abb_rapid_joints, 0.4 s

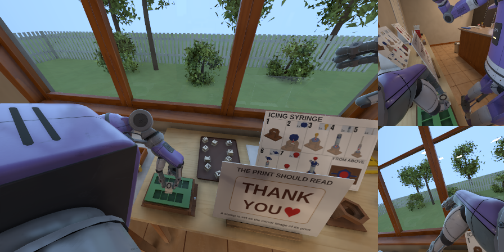R joints 72 39 -21 118 -92 64 -127, 427 -34 492, -11 85 -52, 89 32 33, 96, tips 15 -12 123, 21 106 124, 4 106 125, -13 107 122. L joints -12 62 16 130 105 -79 -26, 208 216 150, -44 -23 -87, -47 88 0, 8, tips 18 -31 124, 15 -61 125, 7 -46 63, -10 -43 55. Torso joints 515. Base. Camera 98 51 560, 60 46 -65, 61 -79 0
T_ROB_R: MoveAbsJ [71.8,39.5,-21.5,117.7,-92.5,64.3,-127.0], vmax, fine, tool0;
T_ROB_R: g_MoveTo 96.0;
T_ROB_R: Set_thumb [15.0,-12.0,123.1];
T_ROB_R: Set_index [21.1,105.6,124.2];
T_ROB_R: Set_middle [4.0,106.3,125.3];
T_ROB_R: Set_ring [-12.5,106.7,121.6];
T_ROB_L: MoveAbsJ [-12.4,61.6,15.8,129.7,105.5,-79.2,-25.7], vmax, fine, tool0;
T_ROB_L: g_MoveTo 7.5;
T_ROB_L: Set_thumb [17.9,-30.9,124.1];
T_ROB_L: Set_index [15.4,-61.2,125.3];
T_ROB_L: Set_middle [6.7,-45.5,62.5];
T_ROB_L: Set_ring [-10.0,-43.1,55.4];
Set_torso [515.3];
Set_base [0.0,0.0,0.0];

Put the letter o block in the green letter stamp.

T_ROB_L: MoveAbsJ [-10.1,63.9,8.4,132.6,95.2,-75.7,-20.5], vmax, fine, tool0;
T_ROB_L: g_MoveTo 0.0;
T_ROB_L: Set_thumb [20.3,-59.9,112.1];
T_ROB_L: Set_index [20.6,-32.2,111.6];
T_ROB_L: Set_middle [6.7,-45.5,62.4];
T_ROB_L: Set_ring [-10.0,-43.1,55.3];
Set_base [0.0,-0.2,0.0];
